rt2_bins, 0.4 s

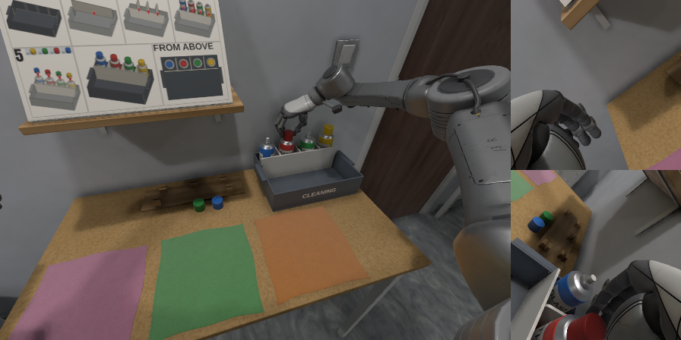R 776 -324 179, 26 1 -97, 20 98 6, 28, tips 15 29 134, 25 75 135, 6 72 135, -12 68 132. L 488 397 249, -3 14 -99, -99 -15 1, 69, tips 12 -8 134, 25 -93 135, 6 -93 135, -11 -94 131. Base. Head -15 38. Camera 138 -22 547, 76 -20 -62, -26 -97 0

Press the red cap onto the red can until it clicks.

0 128 128 128 128 128 128 181 130 106 135 129 143 132 127 135 130 128 130 128 128 128 128 128 128 128 85 128 128 128 128 128 128 128 128 128 128 128 128 128 128 128 128 128
